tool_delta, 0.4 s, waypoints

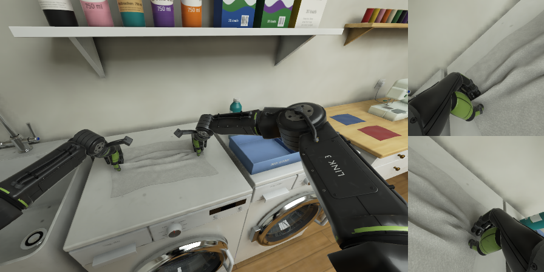R -32 474 585, 1 100 0, -27 0 96, 15, tips 14 29 125, 21 60 126, 4 59 125, -12 57 122, -28 60 109. L -360 475 491, 0 100 0, 26 0 -96, 19, tips 15 -28 124, 21 -62 125, 4 -61 125, -12 -59 122, -28 -62 109. Base. Camera 1339, 0 55 83, 100 0 0

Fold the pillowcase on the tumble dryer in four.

R499500506500500500485t501510499i500491500m500492500r500490500l500490500 L499501506500500500481t501494500i500506500m500506500r500509500l500510500
